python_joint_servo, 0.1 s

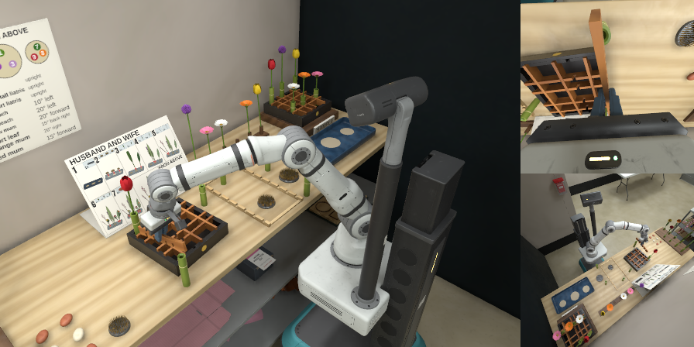R joints -60 31 71 -13 69 -120, 426 529 153, 26 3 -97, -6 100 1, 7. Torso joints 296. Base. Camera -425 988 1034, 56 -59 -58, -74 -67 -2
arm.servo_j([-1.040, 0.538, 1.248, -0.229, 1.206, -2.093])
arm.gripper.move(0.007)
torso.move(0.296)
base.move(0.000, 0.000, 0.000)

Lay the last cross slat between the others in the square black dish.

arm.servo_j([-0.964, 0.447, 1.411, -0.295, 1.089, -2.097])
arm.gripper.move(0.000)
